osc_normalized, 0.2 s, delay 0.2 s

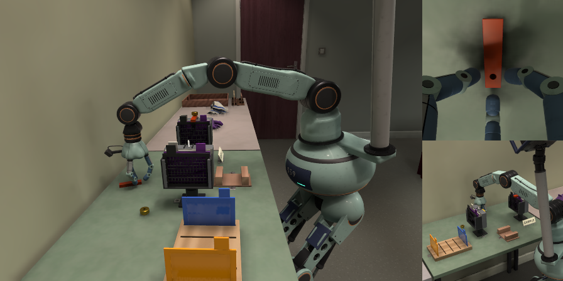R 626 -180 784, 0 0 -100, -58 -82 0, 33, tips 0 -25 146, 21 12 147, -21 12 146. Base. Camera 693 779 1222, -34 -89 -31, -93 37 -4

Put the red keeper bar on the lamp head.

[0.000, -0.001, -0.002, 0.000, 0.000, 0.000, 0.56, 0.000, 0.015, 0.000, -0.014, -0.010, -0.001, 0.013, -0.010, 0.000, 0.000, 0.000, 0.000]
